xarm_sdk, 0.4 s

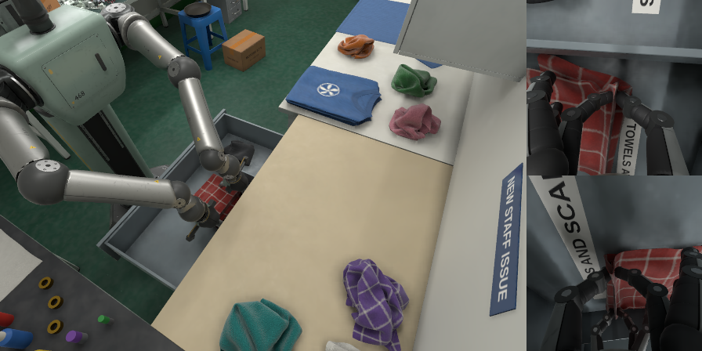R 594 -85 661, -6 31 -95, -100 0 7, 0, tips 0 -10 144, 23 89 140, 0 7 145, -23 89 140. L 603 76 660, -8 25 -97, 100 -1 -9, 0, tips 0 10 144, 23 -80 144, 0 -7 145, -23 -80 144. Base. Camera 1016 -389 1592, -32 49 -81, 87 49 -4
right.set_servo_cartesian([594.1, -84.9, 660.6, 175.9, 18.2, -91.3])
right.set_gripper_position(0)
right.move_thumb(0.0, -10.1, 143.9)
right.move_index(23.0, 88.6, 140.1)
right.move_middle(0.0, 7.0, 144.8)
right.move_ring(-23.0, 89.2, 139.9)
left.set_servo_cartesian([602.7, 76.3, 660.3, -174.9, -14.2, 88.2])
left.set_gripper_position(0)
left.move_thumb(0.0, 9.8, 143.7)
left.move_index(23.0, -80.4, 143.9)
left.move_middle(0.0, -6.6, 144.7)
left.move_ring(-23.0, -80.0, 144.0)
base.move(0.0, 0.0, 0.0)

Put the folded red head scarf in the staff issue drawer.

right.set_servo_cartesian([596.0, -89.4, 661.1, 176.0, 17.7, -91.7])
right.set_gripper_position(123)
right.move_thumb(0.0, -18.4, 144.9)
right.move_index(23.0, 101.9, 129.7)
right.move_middle(0.0, 16.8, 147.0)
right.move_ring(-23.0, 101.6, 130.2)
left.set_servo_cartesian([605.0, 82.7, 661.4, -175.0, -14.6, 88.3])
left.set_gripper_position(119)
left.move_thumb(0.0, 18.3, 144.7)
left.move_index(23.0, -101.3, 129.9)
left.move_middle(0.0, -16.5, 146.7)
left.move_ring(-23.0, -102.2, 129.3)
